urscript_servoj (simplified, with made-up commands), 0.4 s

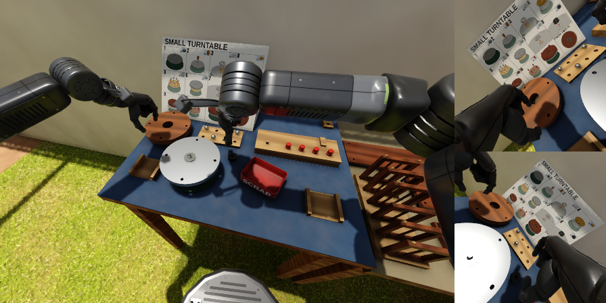R joints 109 15 -90 100 64 -79 74, 516 57 123, 0 0 -100, 97 25 0, 28, tips 16 17 107, 16 76 108, 6 44 74, -10 40 66, -22 39 60. L joints 104 66 -88 99 81 -60 19, 568 321 103, 0 0 -100, -96 29 0, 29, tips 15 -16 124, 15 -78 125, 7 -43 74, -10 -40 66, -22 -39 60. Torso joints 187. Base. Head 6 40. Camera 156 11 465, 65 7 -76, 10 -100 -1
right: servoj([1.9011, 0.2533, -1.5776, 1.7457, 1.1183, -1.3781, 1.2946])
right: rq_move(181)
right: set_thumb([0.016, 0.017, 0.107])
right: set_index([0.016, 0.076, 0.108])
right: set_middle([0.006, 0.044, 0.074])
right: set_ring([-0.010, 0.040, 0.066])
right: set_little([-0.022, 0.039, 0.060])
left: servoj([1.8095, 1.1442, -1.5445, 1.7235, 1.4214, -1.0477, 0.3361])
left: rq_move(177)
left: set_thumb([0.015, -0.016, 0.124])
left: set_index([0.015, -0.078, 0.125])
left: set_middle([0.007, -0.043, 0.074])
left: set_ring([-0.010, -0.040, 0.066])
left: set_little([-0.022, -0.039, 0.060])
set_torso([0.187])
set_base([0.000, 0.000, 0.0000])
set_head([0.0989, 0.7015])

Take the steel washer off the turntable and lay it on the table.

right: servoj([1.8858, -0.0120, -1.5859, 1.6828, 1.0777, -1.4674, 1.4955])
right: set_little([-0.021, 0.039, 0.060])
left: servoj([1.7982, 1.1696, -1.5397, 1.6710, 1.4615, -1.0315, 0.2365])
left: rq_move(176)
set_base([0.000, 0.000, 0.0001])
